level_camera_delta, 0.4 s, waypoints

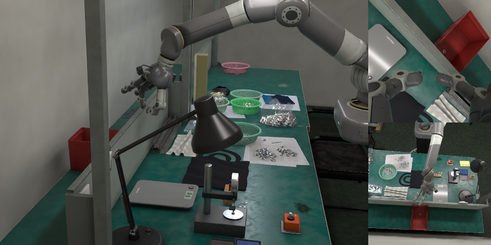R -128 519 1682, -38 93 1, -53 -22 82, 23, tips 0 -24 158, 30 123 159, 0 22 161, -30 125 157. Camera 779, 1 32 95, 100 -2 0

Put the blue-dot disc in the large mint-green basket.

R624539427511465485501t500500500i500502498m500500500r500500500
